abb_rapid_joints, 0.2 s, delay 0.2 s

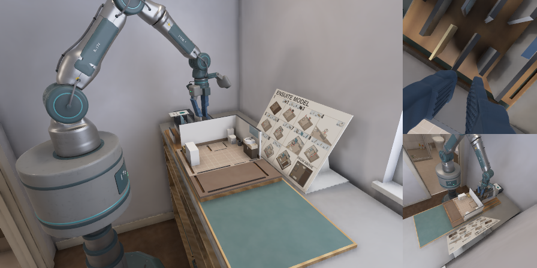R joints -30 36 101 -1 43 89, 517 280 170, 1 0 -100, 85 52 1, 17. Torso joints 233. Base. Camera 432 -831 562, 5 91 -41, 99 -9 -7
MoveAbsJ [-30.1,35.9,100.6,-0.6,42.9,88.9], vmax, fine, tool0;
g_MoveTo 17.2;
Set_torso [233.0];
Set_base [0.0,0.0,0.0];

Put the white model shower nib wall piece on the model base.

MoveAbsJ [-32.7,39.5,102.6,-1.0,37.8,111.1], vmax, fine, tool0;
